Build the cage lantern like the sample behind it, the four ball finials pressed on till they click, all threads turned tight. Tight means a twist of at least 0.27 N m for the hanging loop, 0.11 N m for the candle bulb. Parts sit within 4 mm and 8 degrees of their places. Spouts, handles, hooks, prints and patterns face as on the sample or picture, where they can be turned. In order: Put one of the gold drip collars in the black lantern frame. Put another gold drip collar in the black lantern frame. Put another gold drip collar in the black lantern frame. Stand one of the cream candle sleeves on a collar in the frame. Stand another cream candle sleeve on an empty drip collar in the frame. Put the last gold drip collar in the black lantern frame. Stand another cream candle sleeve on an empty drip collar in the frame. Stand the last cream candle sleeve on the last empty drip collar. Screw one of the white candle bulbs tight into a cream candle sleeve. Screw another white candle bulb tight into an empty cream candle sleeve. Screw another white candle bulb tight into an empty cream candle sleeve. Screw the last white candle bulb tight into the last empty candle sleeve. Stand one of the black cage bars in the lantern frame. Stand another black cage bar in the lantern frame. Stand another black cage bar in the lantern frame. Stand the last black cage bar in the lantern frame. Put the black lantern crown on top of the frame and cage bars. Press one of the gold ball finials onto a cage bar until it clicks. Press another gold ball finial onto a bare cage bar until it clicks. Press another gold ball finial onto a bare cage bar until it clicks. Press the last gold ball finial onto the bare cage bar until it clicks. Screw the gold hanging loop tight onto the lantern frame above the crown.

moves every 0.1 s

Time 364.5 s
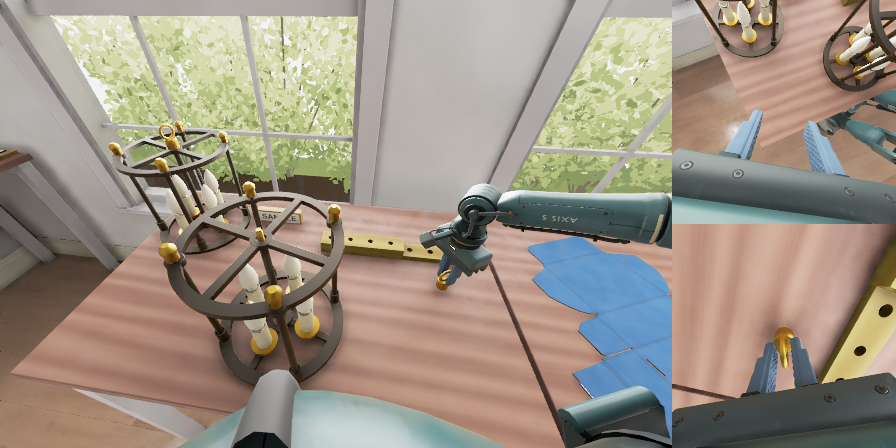C541 R568625337500600500461500592013e619546288 L375548307529591531573500432051e368531223

hold
hold
hold
hold
R498486499 L516499503502503498486
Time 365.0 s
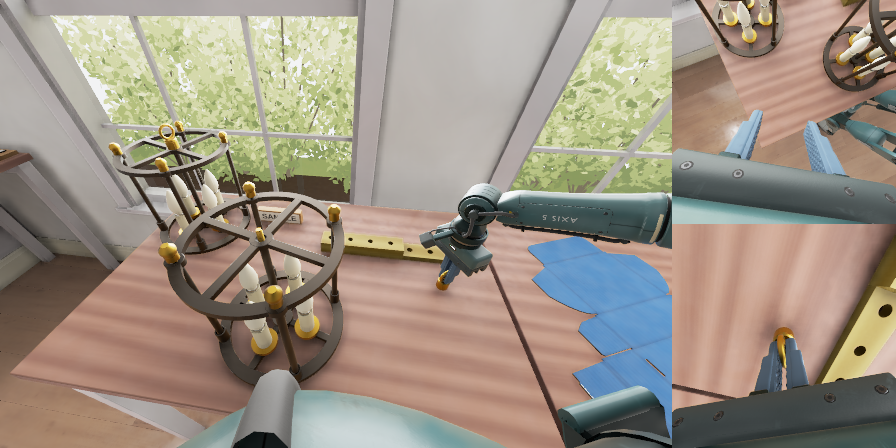C541 R568625337500600500461500592007e619546288 L375548307529591531573500432051e368531223

R494471499500499500500 L534498505504508496500
R486459497 L548498506505512494500
R478456495500499500500 L554499507506514493500e501497502
R471455495500499499500 L557500507506515492500
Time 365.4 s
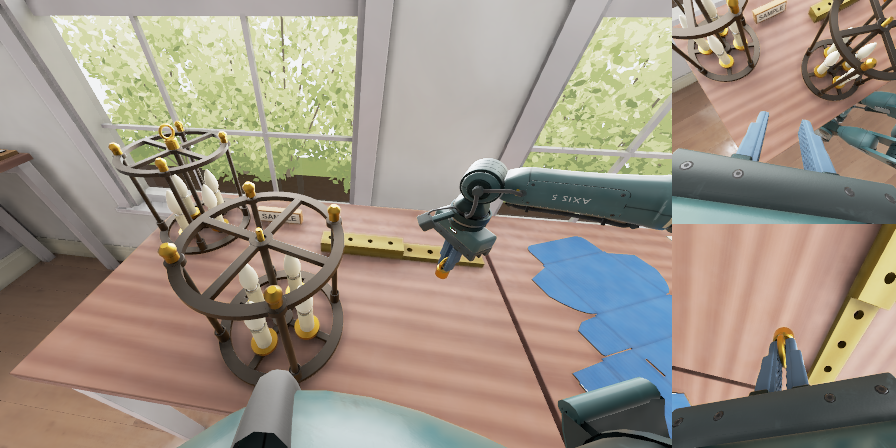C541 R563609336500600500460500592007e619542288 L393547310541586532562500421037e368531224

R470457494 L558499504506515491500
R468459493e485483516 L558499501506514489500
R467460493e484481516 L559498497507512488500
R467460492 L557500493507509487500
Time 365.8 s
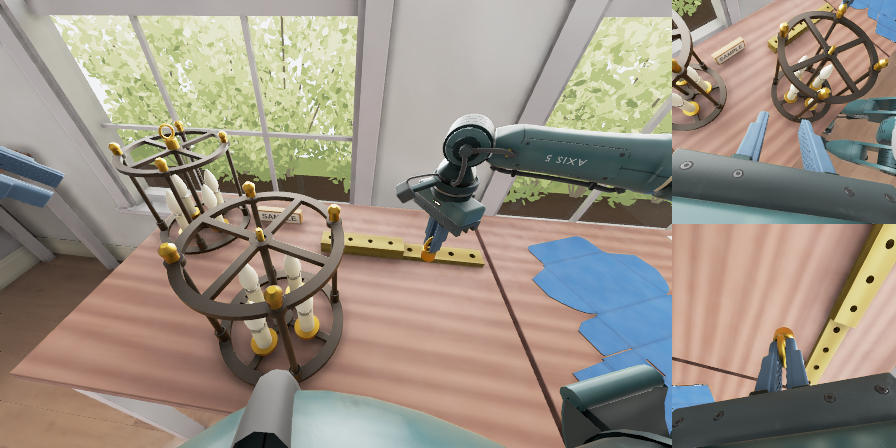C541 R551593333501600500460500592007e613535295 L415547311557577529546500411037e368531226

R467460492500500499500 L556505490507507485500
R466460492 L554510487507504484500
R465461492 L549516486506502485500
R465462492 L535521490505500487500
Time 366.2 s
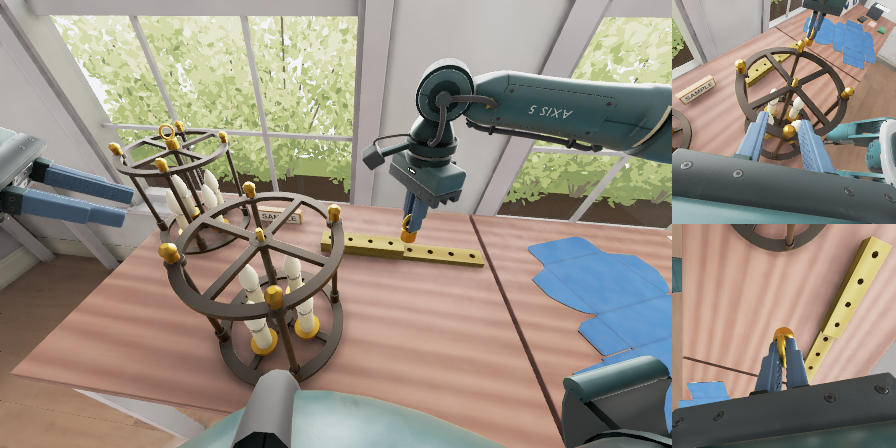C541 R534574329501600500459500591007e602527303 L441551306575558531538500408037e367536223

R466462492e471475512 L519522495504499490500
R465462491 L507515498
R464462489501501500500
R462466489
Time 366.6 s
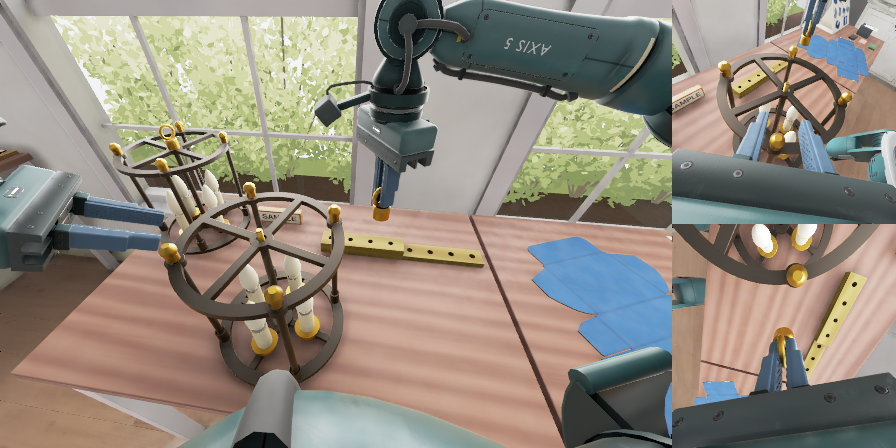C541 R519558325501600501460500592007e589517307 L447557304580550534539500408037e367539220

R459469488
R456476488
R453483489e456482503
R450491490
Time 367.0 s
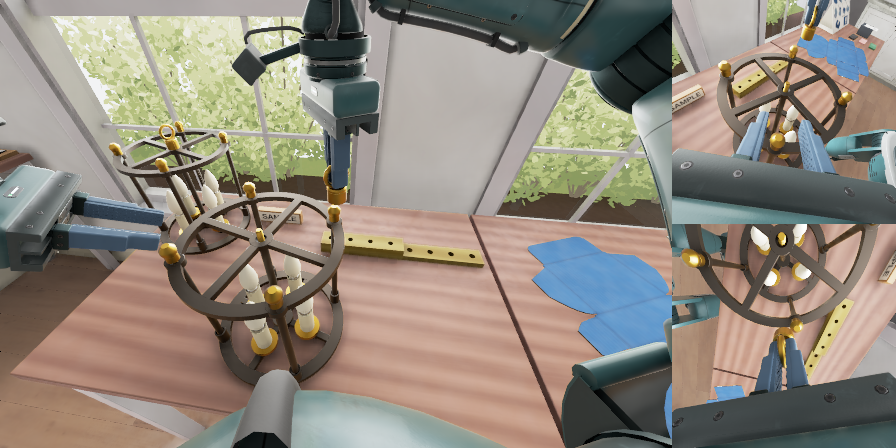C541 R500547320502600501460500592007e571509310 L446557304579550534539500408037e367539220

R449498490500501501500
R449505490
R452510491500501501500
R465516494
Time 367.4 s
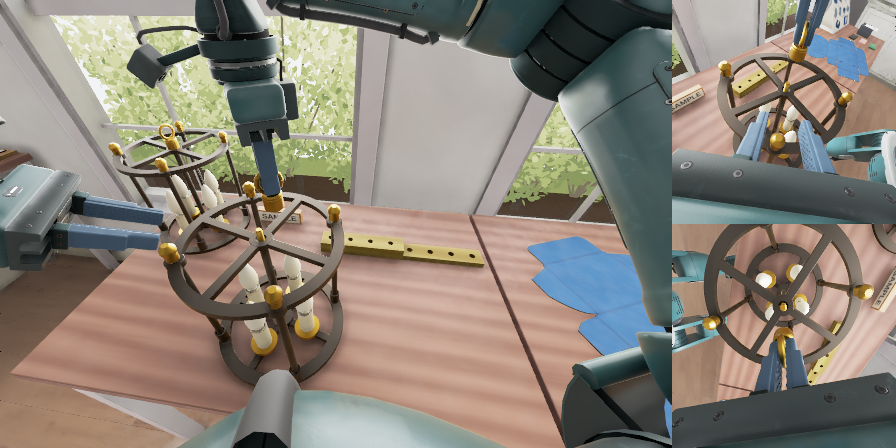C541 R479548316501600500461500592007e551507310 L446557304579550534539500408037e367539220

R481519497
R493513499
hold
hold
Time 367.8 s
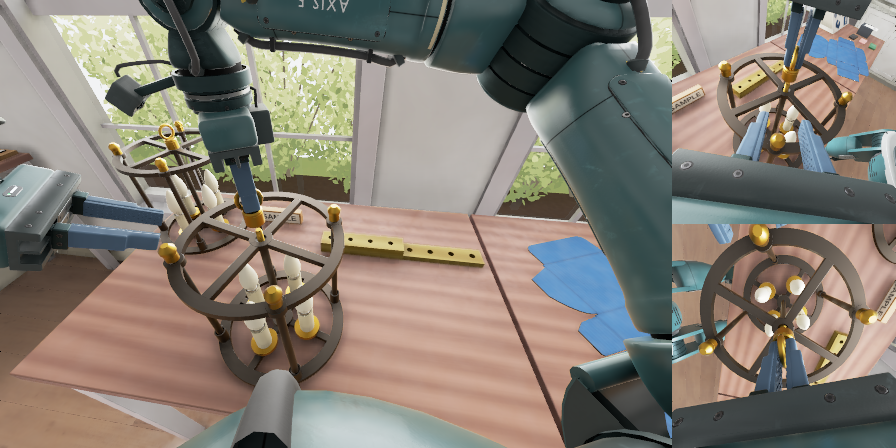C541 R473554315500600500461500592007e546509311 L446557304579550534539500408037e367539220

hold
L500511500
L500522500
R500500500 L500524500
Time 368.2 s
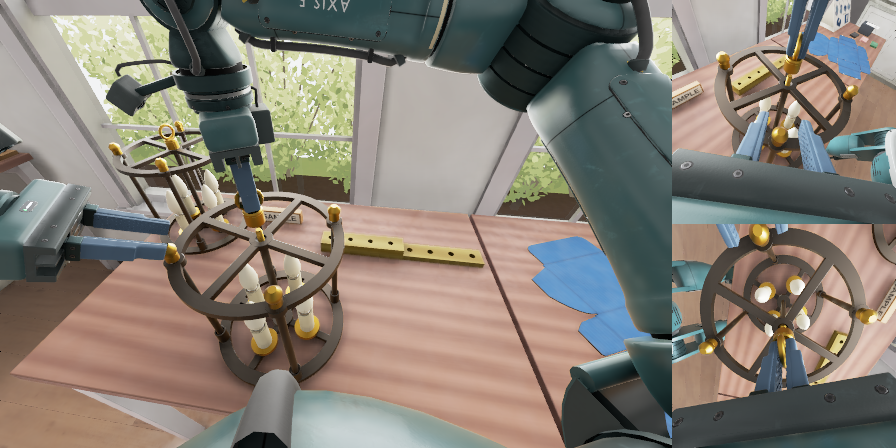C541 R474553315500600500461500592007e547509311 L446563304580550534539500408037e367540220

L500520500
L500512500
hold
hold
hold
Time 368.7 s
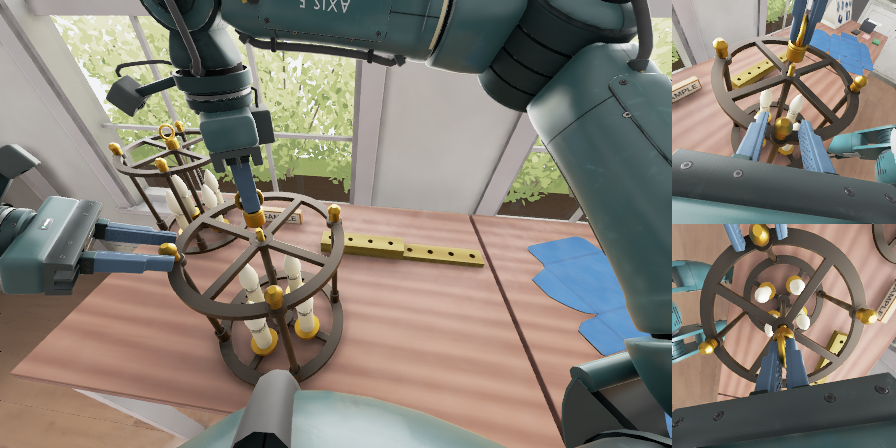C541 R474554315500600500461500592007e547509311 L446567304580550534539500408037e367541219

L500500500500501500479
hold
hold
hold
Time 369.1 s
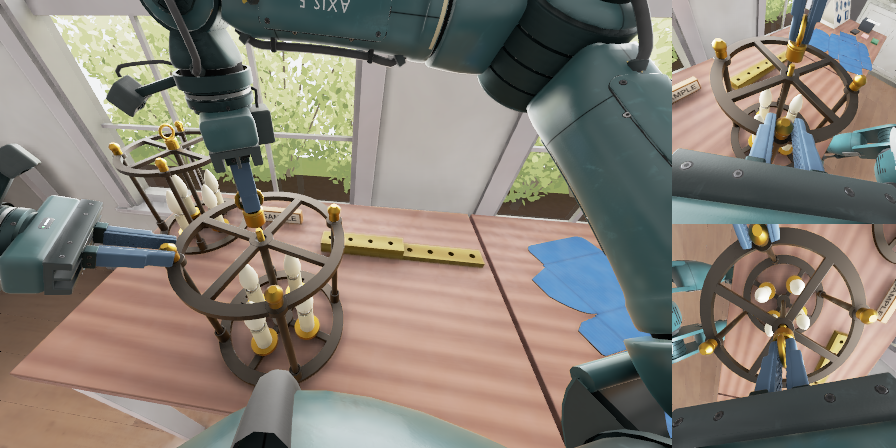C541 R474554315500600500461500592007e547509311 L446567304580550533538500408021e367541220

hold
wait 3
R500505499500501501500
R501510499
R501511500
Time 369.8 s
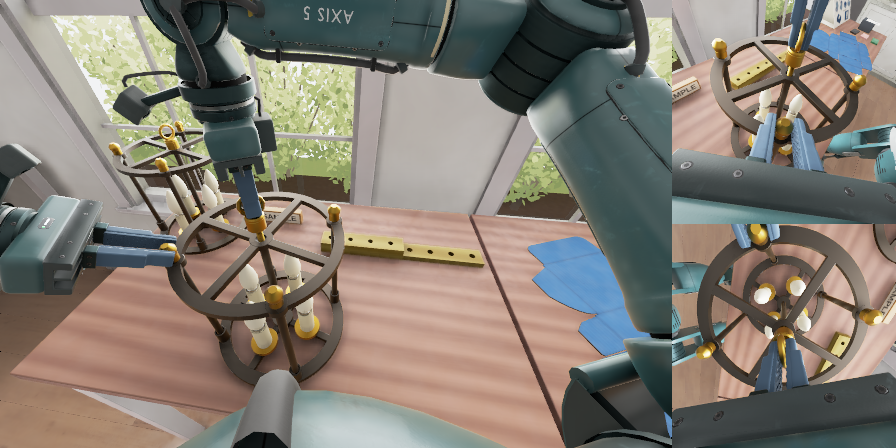C541 R474556315500600500462500592007e547510312 L446567304580550533538500408020e367541220

R501510500
R500510500
R500509500
hold
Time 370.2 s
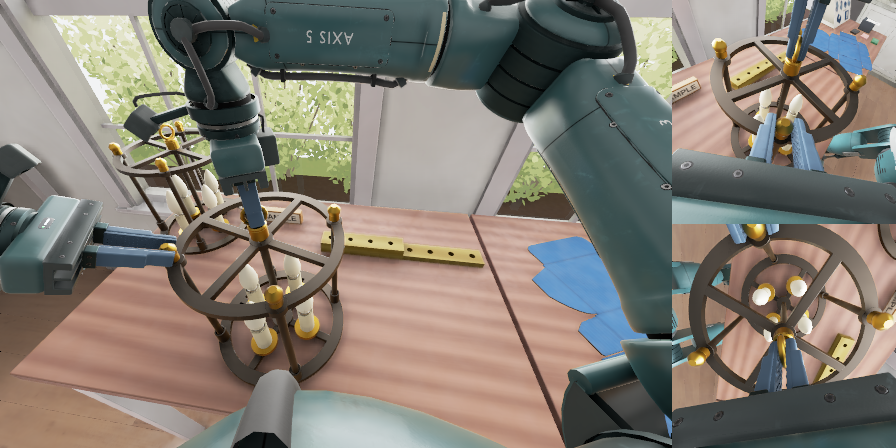C541 R474560315500600500462500593007e548512312 L446567304580550533538500408020e367541220

hold
hold
R500500500500521500500e500493497 L500500500500499499500
R500500500500543500500
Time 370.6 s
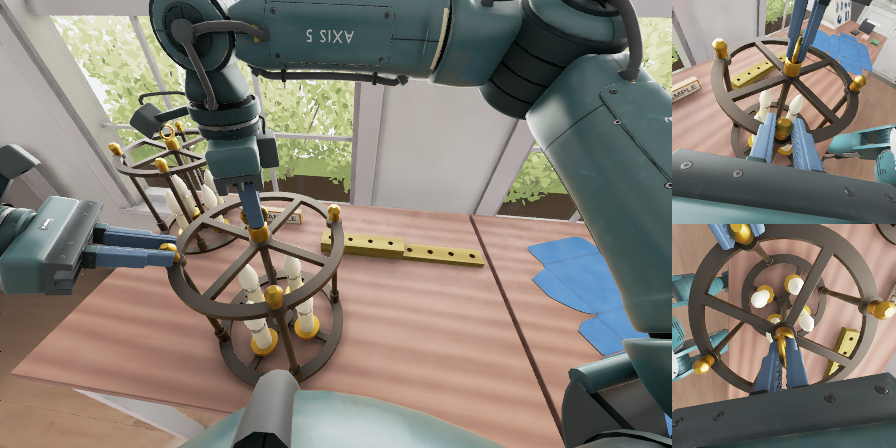C541 R474560315500600500482500598007e548511312 L446567304580550534539500408020e367541220

R500500500500552500500
R500500501500552500500
R500500501500552500500e500486492
R500500502501553500500
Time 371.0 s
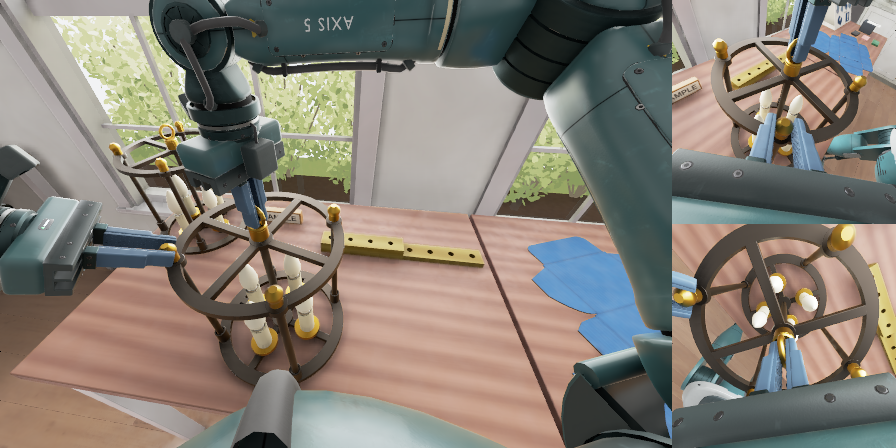C541 R474560315500600500556500583007e548506310 L446567304580550534539500408020e367541219

R500500502501553500500
R500500502501553500500
R501500503501553500500
R501500503501553500500
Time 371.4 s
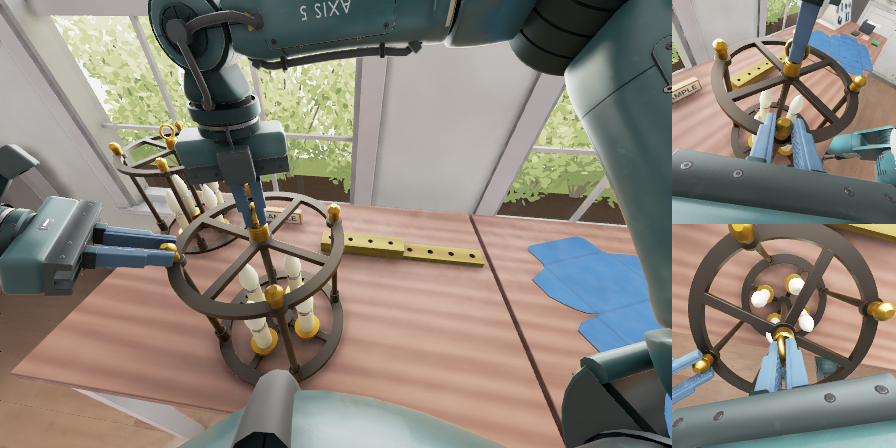C541 R473560315499600500598501520007e547501306 L446567304580550534539500408020e367541220

R501499503501552500500
R501499504501553500500e497484488
R502499504501553500500e496483486
R502499504501553500500
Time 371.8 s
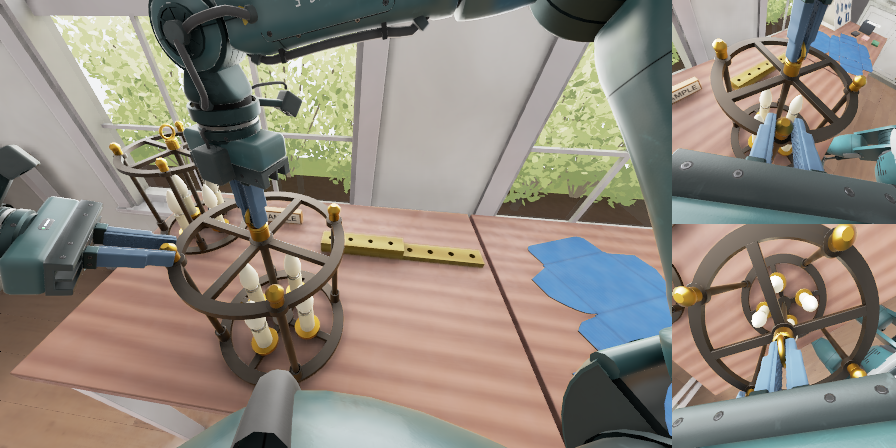C541 R473560314499600500584500446007e546495302 L446567304580550534539500408020e367541220

R502499504501553500500
R503499504501549500500
R503498504501532500500
hold
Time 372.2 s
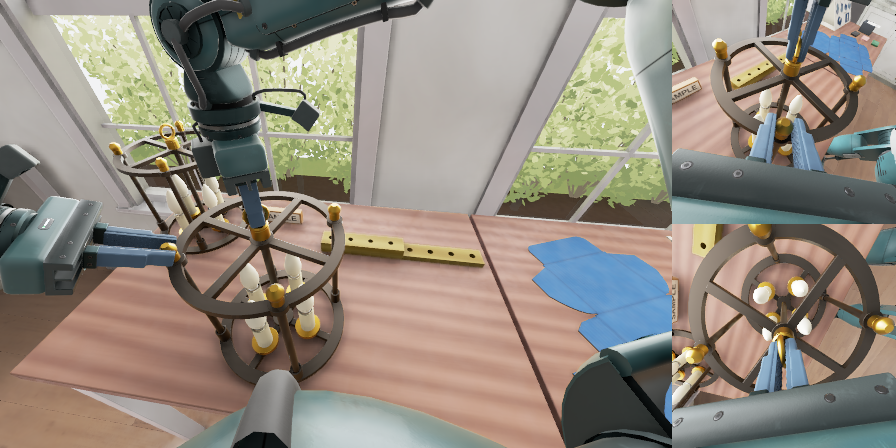C541 R473560314499600499542500409007e544490297 L447567304580549534539500408020e367541220

hold
hold
R500500500500500500500
hold
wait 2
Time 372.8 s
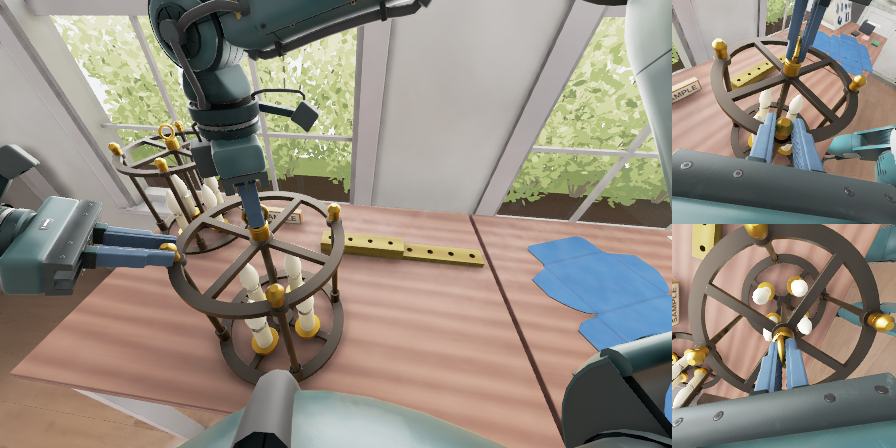C541 R473560314499600500541500409007e544490297 L446567304580550534539500408020e367541219

R501500501501478500540
R502499502501456500540
R501499502500447499540
R500500500500447499500
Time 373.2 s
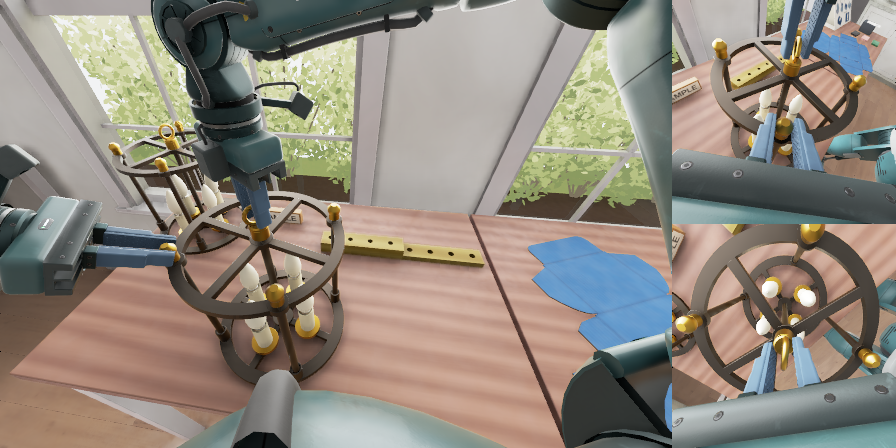C541 R473560315500600500581500441026e546494301 L446567304580550534539500408020e367541219

R499500499500447500500
R500500499500447500500
R499500499500447500500
R499500499500446500500e501511508
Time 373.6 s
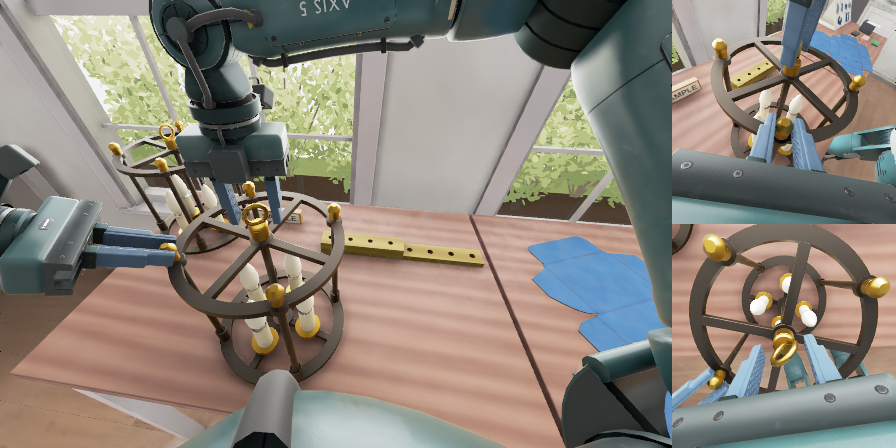C541 R474560315499600500600501505048e547500306 L446567304580550534539500408020e367541219

R499500499500446500500
R500500499500447500500
R500501500500447500500
R500501500500447500500
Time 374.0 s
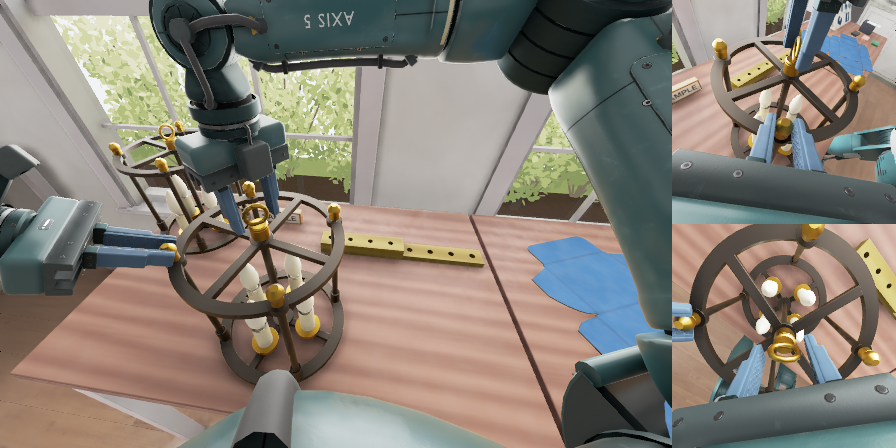C541 R474560315499600500567500574048e548506309 L446567304580550534539500408020e367541219

R499500500500447500500
R500500499500447499500
R500500499500447499500e499509504
R499500499500450500500
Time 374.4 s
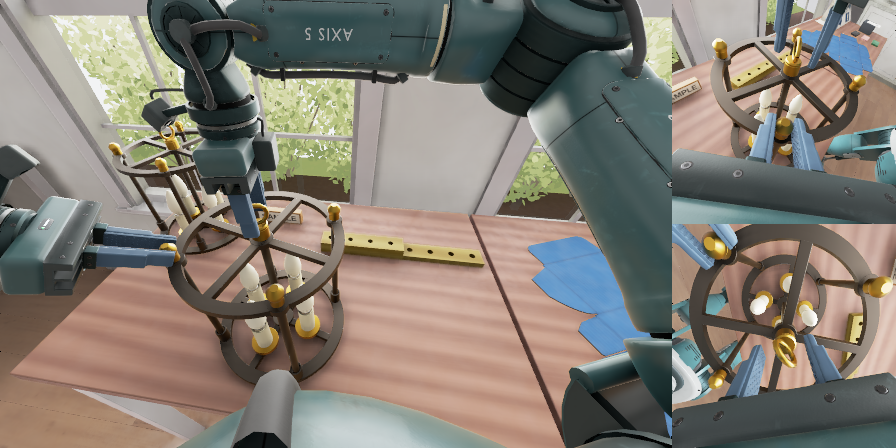C541 R474560315500600500486500599048e548511312 L446567304580550534539500408020e367541219

R499500500500468500500
hold
R500500500500498500500
hold
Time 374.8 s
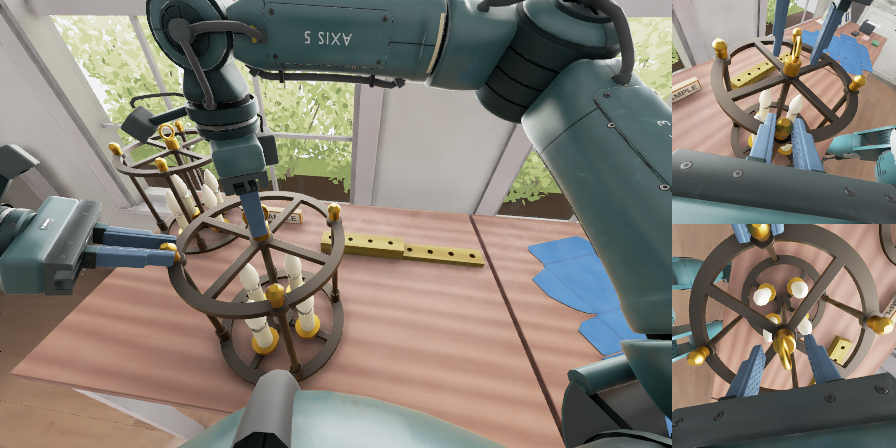C541 R473560315500600500458500591048e547513313 L446567304580550534539500408020e367541219

hold
R500500500500522500460
R500500500500544500460
R500500500500553500460
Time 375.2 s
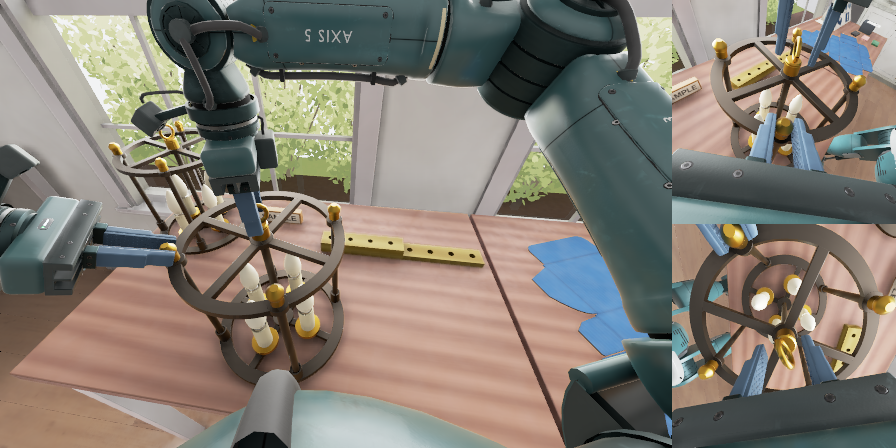C541 R473560315500600500488500599038e548511312 L446567304580550534539500408020e367541219

R500500500500553500462e501486493
R500500501500553500500
R500500500500553500500
R500500500500553500500
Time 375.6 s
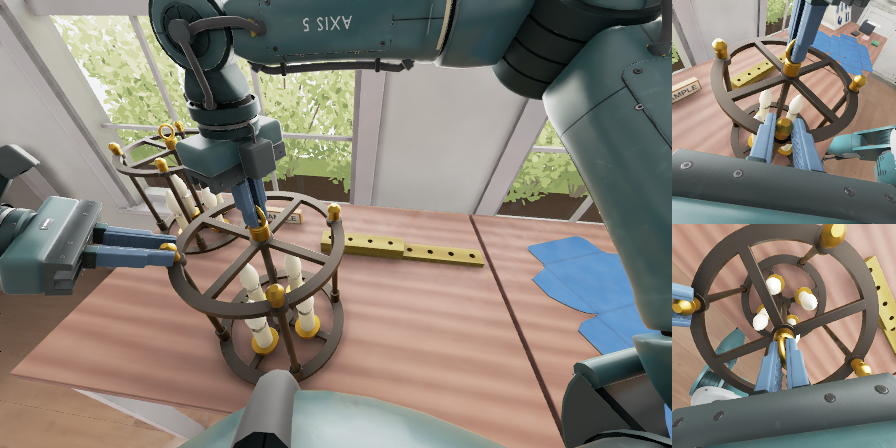C541 R474560315500600500554500584007e548506309 L446567304580550534539500408020e367541219

R500500500501554500500
R500500500501553500500
R500500500500553500500e498484489
R500500500501554500500
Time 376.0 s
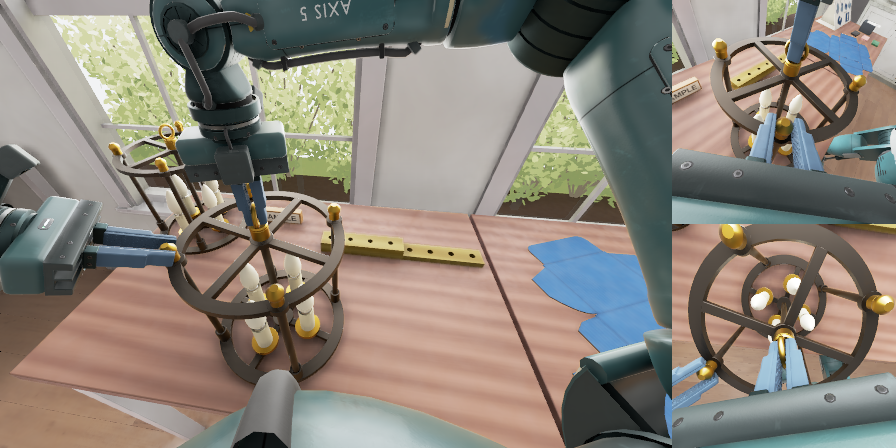C541 R473560315500600500599500512007e547500305 L446567304580550534539500408020e367541219

R500500500501553500500
R500500501500553500500
R500500501501553500500
R500499501501553500500
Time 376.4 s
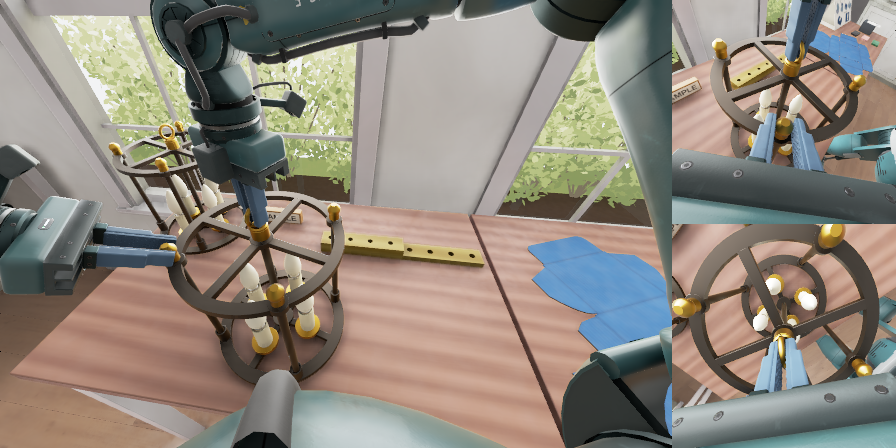C541 R473560315500600500579500438007e546494301 L446567304580550534539500408020e367541219

R500499501501550500500
R500499502501532500500
hold
hold
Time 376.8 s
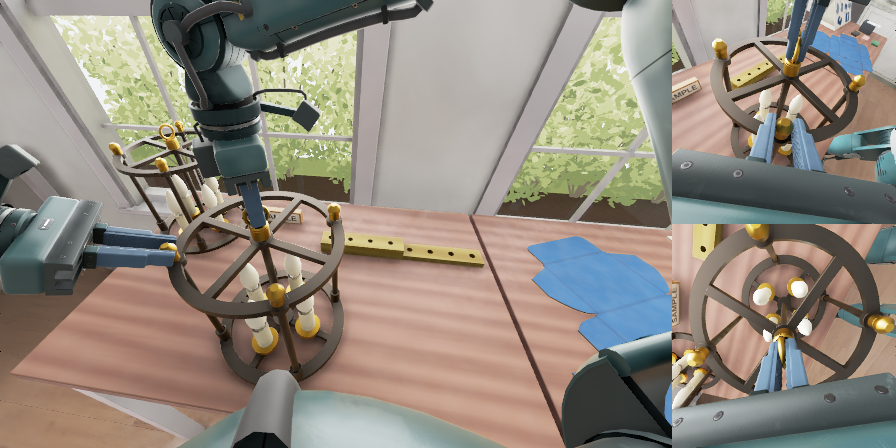C541 R473561315500600500541500409007e544491297 L446567304580550534539500408020e367541220

R500499502501500500500
hold
R500499502501496500540
R500499501501478500540
R500500500500458500537
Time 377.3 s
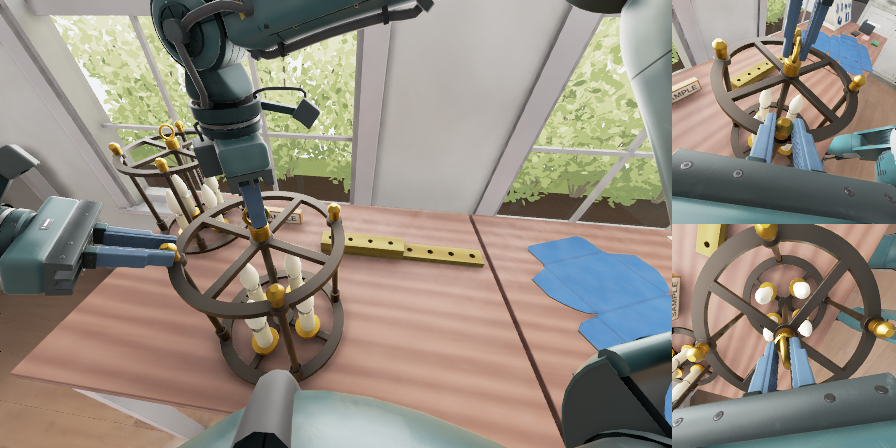C541 R473560315499600500546500411015e545491298 L446567304580550534539500408020e367541219

R500501499500448499500
R500500500500447499500
R499500499500447500500e503512510
R499500499500447500500
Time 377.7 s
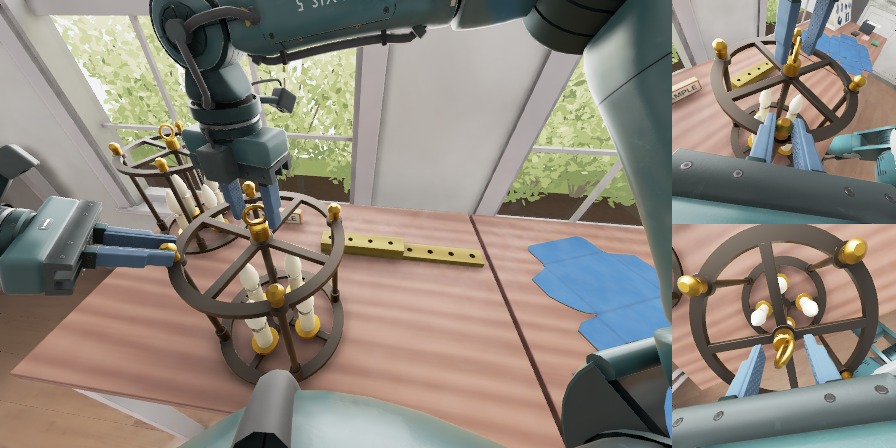C541 R474560315500600500594500466048e547497303 L446567304580550534539500408020e367541219

R500500499500446500500
R500500500500447500500
R500501500500447500500
R499501499500447500500
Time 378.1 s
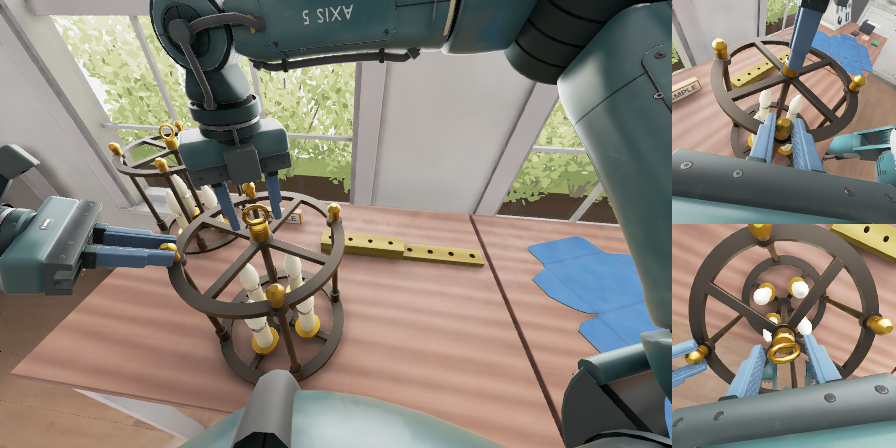C541 R474560315499600500586500552048e548504308 L446567304580550534539500408020e367541219

R499500499500447500500e500510506
R500500499500447499500
R500500500500447500500
R499500500500446500500
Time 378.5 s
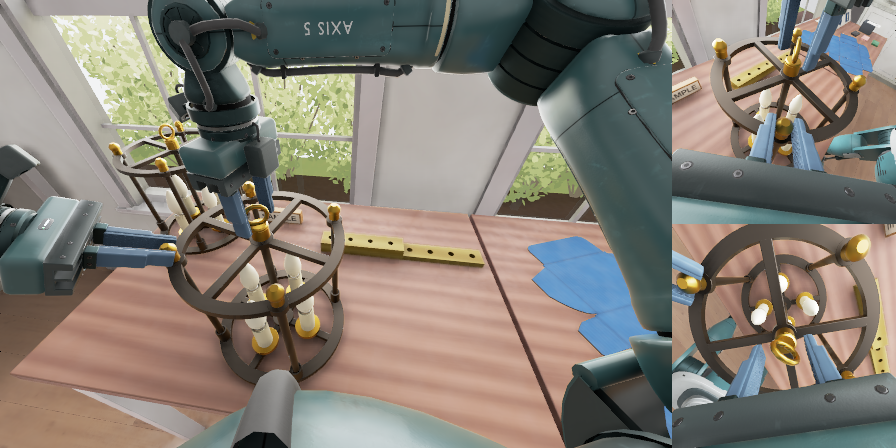C541 R474560315500600500534500594048e548509311 L446567304580550534539500408020e367541219

R499500500500447500500
R499500499500450500500
R500500499500469500500
hold
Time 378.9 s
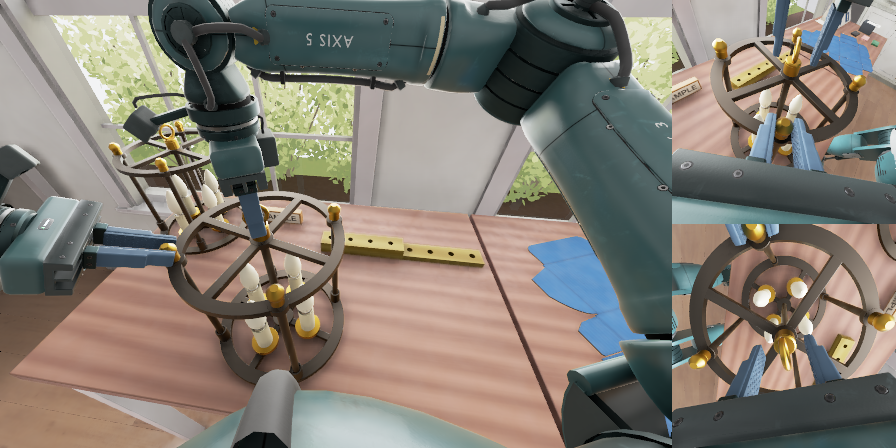C541 R473560315499600500460499592048e548513313 L446567304580550534539500408020e367541219

hold
R500500500500500500500
hold
R500500500500504500460
R500500500500522500460
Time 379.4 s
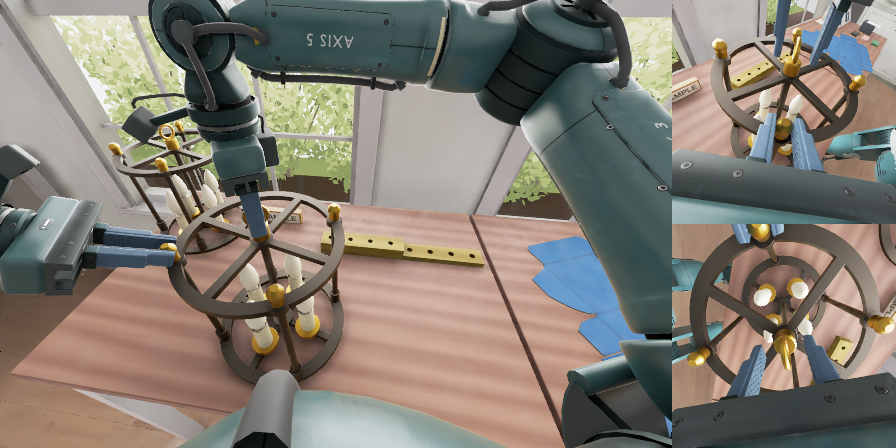C541 R473560315499600500461499592042e548513313 L446567304580550534539500408020e367541219

R500500500500541500460e500488494
R500500500500551500467
R500500501500554500500
R500500500500553500500
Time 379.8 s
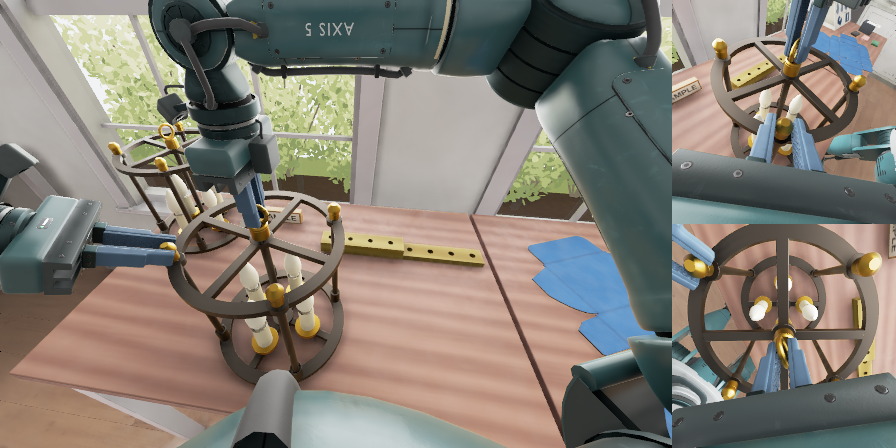C541 R474560315499600500527500596007e548508310 L446566304580550534539500408020e367541219

R500500499500553500500
R500500499500554500500
R500500500500554500500e498485491
R500500500500553500500
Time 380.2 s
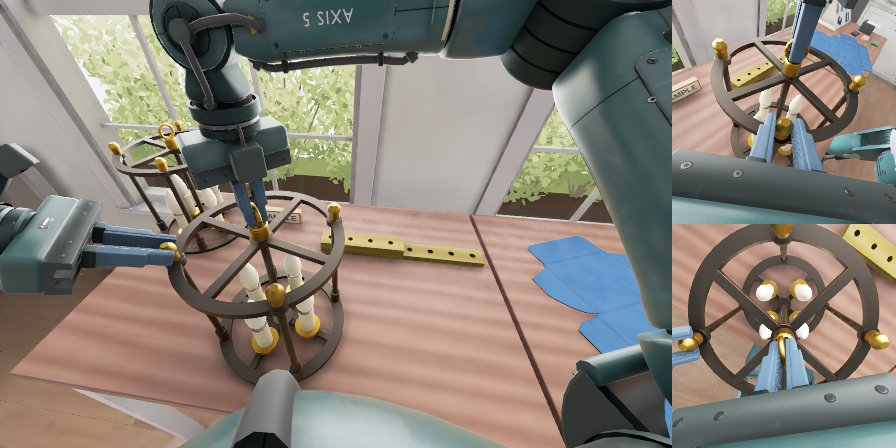C541 R474560315499600500587500549007e548503307 L446566304580550534539500408020e367541219

R500500500500553500500
R500500500500553500500
R500500500500553500500
R500500501500553500500
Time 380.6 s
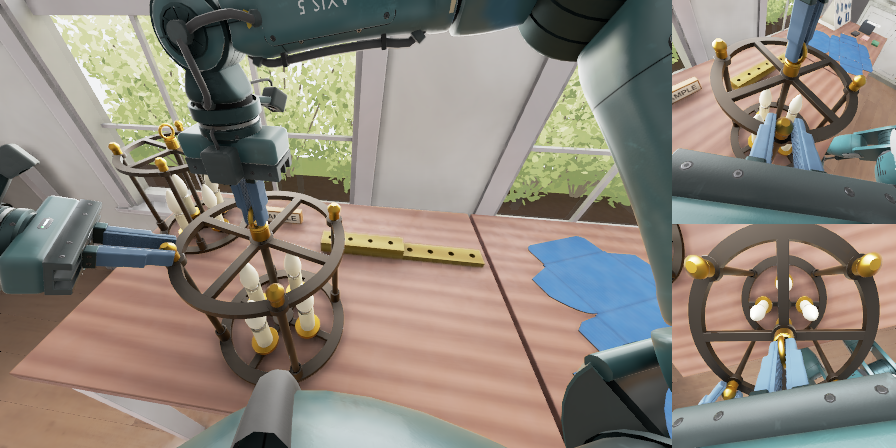C541 R473560315499600500596501473007e547497304 L446567304580550534539500408020e367541219

R500500501500554500500
R500500501500553500500e495484486
R501500501500550500500
R501500502501531500500
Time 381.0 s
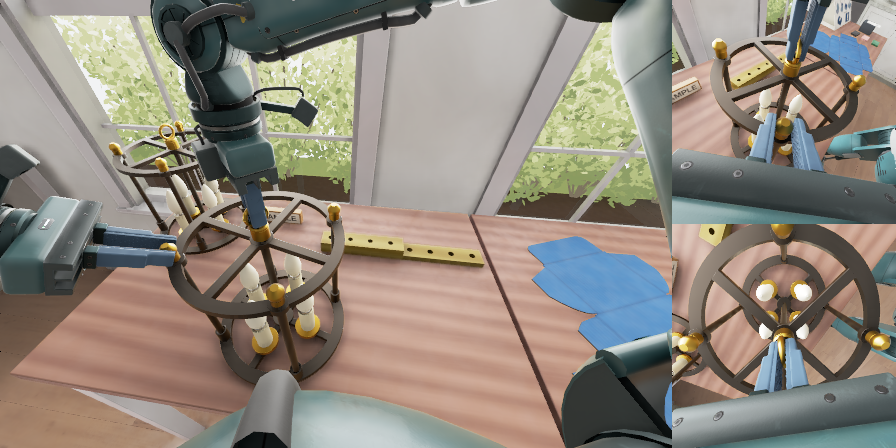C541 R473561315500600500558500418007e545491298 L446567304580550534539500408020e367541220

R501499502501512500500
hold
hold
R500500500500500500500
